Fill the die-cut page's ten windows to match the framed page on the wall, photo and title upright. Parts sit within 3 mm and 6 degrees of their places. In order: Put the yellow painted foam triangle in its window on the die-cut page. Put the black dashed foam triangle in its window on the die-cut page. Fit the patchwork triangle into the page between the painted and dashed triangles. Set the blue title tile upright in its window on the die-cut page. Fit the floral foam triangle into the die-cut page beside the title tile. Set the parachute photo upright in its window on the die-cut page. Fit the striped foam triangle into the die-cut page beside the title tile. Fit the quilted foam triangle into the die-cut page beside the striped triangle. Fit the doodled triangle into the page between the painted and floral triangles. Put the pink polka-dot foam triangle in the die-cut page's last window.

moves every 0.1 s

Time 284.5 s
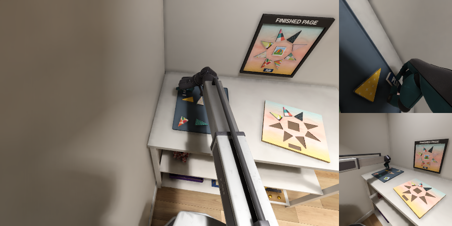C552 R524687437505592539401500515003t517531604i518564605m507534579r492529571l483531563e549637393

hold
R516497489499506503500
R535495477497513506500
R545496469497516507500
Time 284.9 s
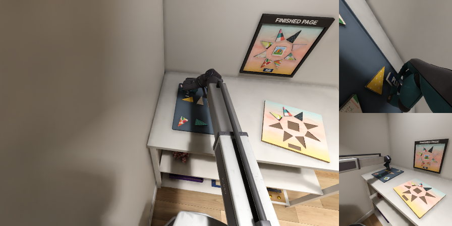C552 R531686432505593536403496524003t517531604i518564605m507534579r492529571l483531563e555637386

R548498467498517508500m500500499r500500498
R550499466500518508500t501504498i501496498m500500498r500500497l501501499
R550500466500518507500t501505498m500499497l501501498
R550500466500519507500m500499496r500499496l501500497
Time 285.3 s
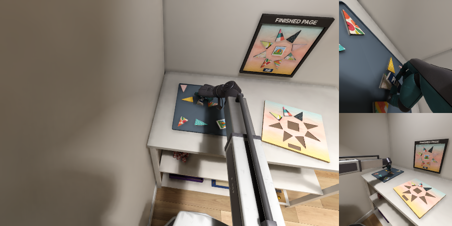C552 R552685417503594534414485549003t518531604i518564604m507533577r492530570l483531562e571639365

R550500466501519506500t500506498i501495498m500499496r500499496l501500497
R549500466500518504500m500499496r500499496l501500497
R549500466499518504500t500506497m500500496r500500496
R549500467499519503500l501500498
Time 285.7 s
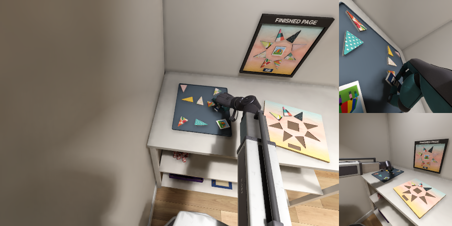C552 R573685402504594534433478571002t517531604i519563604m507532572r492529566l483531558e584640344

R549500467499519503500
R549501467500519503500
R549501467500519503500
R549500466499519502500
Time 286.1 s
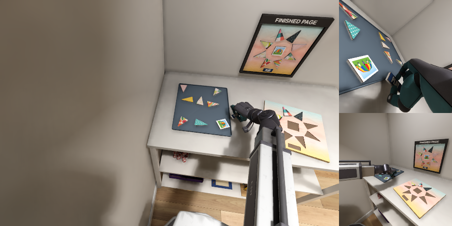C552 R592686388508594532454475585002t517531604i519564604m507533571r493529564l483531557e594640326

R550500466499519502500
R550500467499520502500
R549501467499520501500
R548501467496520499500
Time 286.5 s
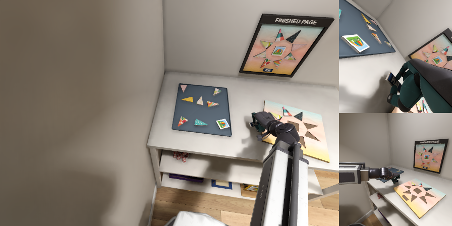C552 R616686371514595528486474595002t517531604i519564604m507533571r493529564l483531557e602640311

R548500468492520497500
R549500468490520496500
R549500468489521494500
R547499469488521492500
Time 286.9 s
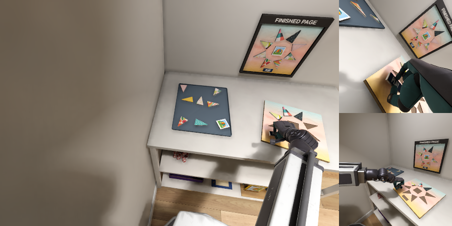C552 R637686355524597510515486598002t517531604i519564604m507533571r493529564l483531557e608637304

R545500471487520492500
R537506476488517492500
R528510483491512493500
R516508491494506495500
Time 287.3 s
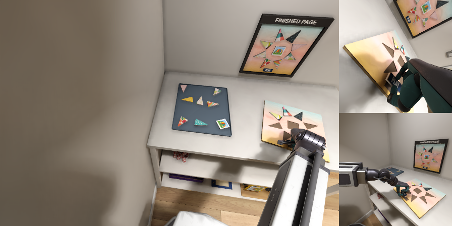C552 R652687344532594490537497593002t517531604i519564604m507533571r493529564l483531557e612636304

hold
R501500501499501499500i500496498m500500499r499500498
R500500502t501504498i500498499m500500501r499501499l500500502
Rt501503498m500500504r499501501l500500504
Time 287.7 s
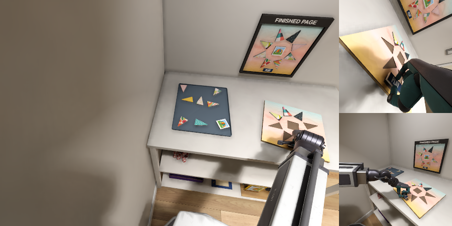C552 R654688343535593485540499591002t517531604i518564604m507533570r492529564l483531557e612637305

R501501501m500500506r499501503l501500505
R505501500499502503500m500501505r500500503l501500505
R507503501499503506500t500503499m500501504r500500502
R505505501500502505500
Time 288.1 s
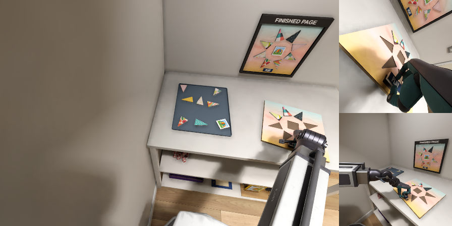C552 R656689343530594484543502590003t518531604i518565605m507533576r492529569l483531561e615637306

R502506501
R501505500500501500500
R501504500t500502499i500498499r499500500
Rt500501500i500499500r499500500
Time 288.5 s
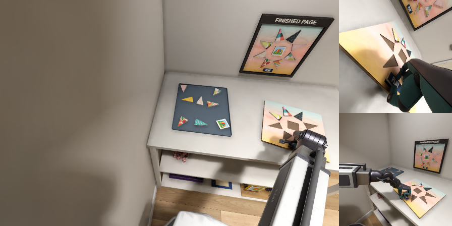C552 R656691343529594484544502590003t518531604i518564605m507533577r492529570l483531562e616638307

Rt500499500i500501500r500500499l500500499
Rr500500499l500500499
Rt500499500i500501500l501500500
Rt500498500i500501500l500500501
